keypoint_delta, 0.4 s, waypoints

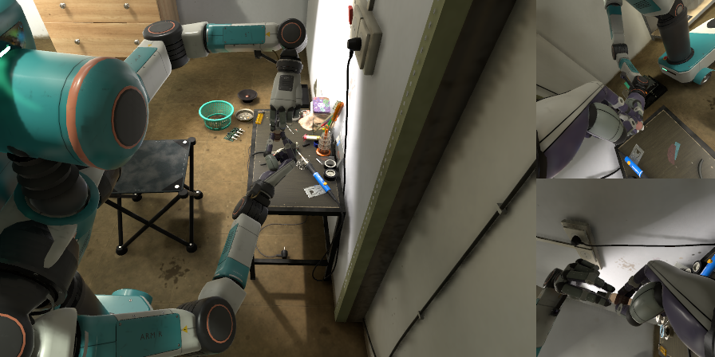R 26 599 737, -16 -53 83, 97 7 23, 12, tips 14 33 122, 23 59 122, 8 61 122, -8 29 64, -17 31 57. L 25 564 746, -3 100 1, 14 0 99, 0, tips 24 -43 119, 27 -58 122, 1 -53 121, -8 -29 65, -17 -31 57. Camera 1223, 0 72 70, 100 0 0

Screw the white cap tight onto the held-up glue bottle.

R500500501510502502488501497t506535482i498487496m497483492r500500498l501500501 L500499499500501500500501500t497486492i496507497m503504496r500500501l501500502
